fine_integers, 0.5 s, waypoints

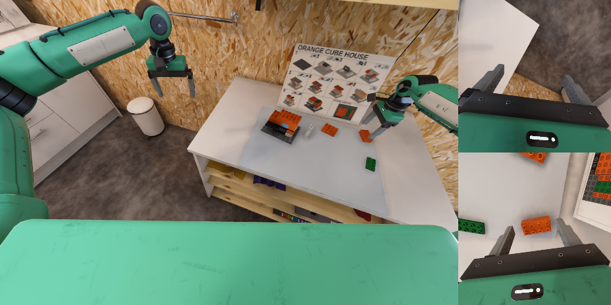R 615 -625 65, 0 1 -100, 99 -16 0, 79. L 620 198 235, 0 0 -100, 0 100 0, 110. Base. Camera 127 -1 573, 57 1 -82, 1 -100 0
61462,-62544,6475,-23926,-20317,-96,7852,62025,19806,23538,9,-31399,-18,11000,0,0,0

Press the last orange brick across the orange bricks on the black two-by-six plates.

61224,-64398,5411,-23916,-20389,-37,7852,62029,19844,23525,9,-31406,-2,11000,-1,-3,1
